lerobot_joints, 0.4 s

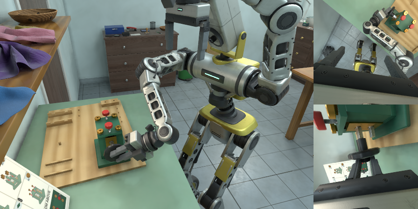R joints 99 -11 -121 67 -121 94 22, 579 -25 931, 65 -57 -50, -50 18 -85, 25. L joints 160 4 -139 55 -17 111 -148, 392 94 1305, 0 0 -100, 0 -100 0, 110. Torso joints 366. Base. Camera 830 507 1486, -54 -66 -51, -77 64 0
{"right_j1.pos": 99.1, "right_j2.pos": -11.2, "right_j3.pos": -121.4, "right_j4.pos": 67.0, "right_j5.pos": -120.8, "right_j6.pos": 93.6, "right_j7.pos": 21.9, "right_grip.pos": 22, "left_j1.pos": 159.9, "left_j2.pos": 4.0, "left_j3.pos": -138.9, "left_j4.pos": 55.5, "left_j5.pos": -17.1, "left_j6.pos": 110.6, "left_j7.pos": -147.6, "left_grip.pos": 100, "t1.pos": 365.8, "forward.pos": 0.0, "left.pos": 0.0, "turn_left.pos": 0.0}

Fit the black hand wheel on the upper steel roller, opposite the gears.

{"right_j1.pos": 99.3, "right_j2.pos": -10.7, "right_j3.pos": -121.5, "right_j4.pos": 67.9, "right_j5.pos": -120.8, "right_j6.pos": 93.7, "right_j7.pos": 22.2, "right_grip.pos": 0, "left_j1.pos": 159.9, "left_j2.pos": 4.0, "left_j3.pos": -138.9, "left_j4.pos": 55.5, "left_j5.pos": -17.1, "left_j6.pos": 110.6, "left_j7.pos": -147.7, "left_grip.pos": 100, "t1.pos": 365.8, "forward.pos": 0.0, "left.pos": 0.0, "turn_left.pos": 0.0}
